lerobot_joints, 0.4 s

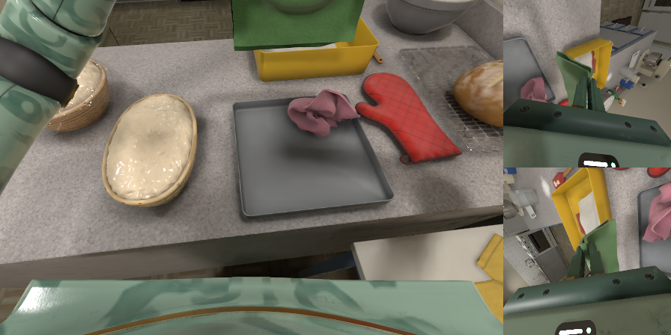R joints 90 33 -49 104 100 -130 7, 599 -185 266, 66 2 -75, -75 -2 -66, 10. L joints 89 11 -51 98 91 -130 6, 584 21 264, 66 -18 -73, 71 -18 69, 4. Torso joints 297. Base. Head 0 60. Camera 149 0 416, 50 0 -87, 0 -100 0
{"right_j1.pos": 89.8, "right_j2.pos": 33.1, "right_j3.pos": -49.3, "right_j4.pos": 103.9, "right_j5.pos": 99.5, "right_j6.pos": -130.3, "right_j7.pos": 6.9, "right_grip.pos": 9, "left_j1.pos": 89.0, "left_j2.pos": 11.3, "left_j3.pos": -50.7, "left_j4.pos": 98.3, "left_j5.pos": 90.9, "left_j6.pos": -129.9, "left_j7.pos": 5.7, "left_grip.pos": 4, "t1.pos": 297.4, "forward.pos": 0.0, "left.pos": 0.0, "turn_left.pos": 0.0, "pan.pos": 0.1, "tilt.pos": 60.1}

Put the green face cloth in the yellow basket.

{"right_j1.pos": 82.8, "right_j2.pos": 31.3, "right_j3.pos": -42.5, "right_j4.pos": 95.1, "right_j5.pos": 77.0, "right_j6.pos": -113.3, "right_j7.pos": -14.9, "right_grip.pos": 6, "left_j1.pos": 85.4, "left_j2.pos": 6.0, "left_j3.pos": -50.5, "left_j4.pos": 88.1, "left_j5.pos": 65.9, "left_j6.pos": -108.6, "left_j7.pos": -13.3, "left_grip.pos": 2, "t1.pos": 297.6, "forward.pos": 0.0, "left.pos": -0.2, "turn_left.pos": 0.0, "pan.pos": 0.1, "tilt.pos": 60.1}
